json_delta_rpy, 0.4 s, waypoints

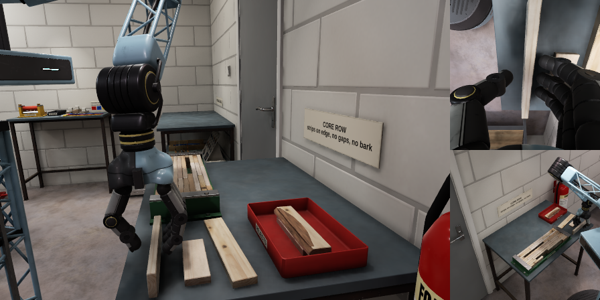R 572 -70 51, 4 1 -100, 90 44 4, 39, tips 0 -32 175, 30 30 178, 0 30 178, -30 30 178. Camera 855 -524 336, -27 94 -22, 96 27 -3

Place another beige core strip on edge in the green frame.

{"arm": {"position": {"x": 1.8, "y": 1.3, "z": -0.2}, "rotation": {"roll": 0.4, "pitch": -0.2, "yaw": 0.1}, "thumb": {"thumb_x": 0.0, "thumb_y": -0.3, "thumb_z": 0.7}, "index": {"index_x": 0.0, "index_y": -0.6, "index_z": 0.0}, "middle": {"middle_x": 0.0, "middle_y": -0.6, "middle_z": 0.0}, "ring": {"ring_x": 0.0, "ring_y": -0.9, "ring_z": 0.0}}}
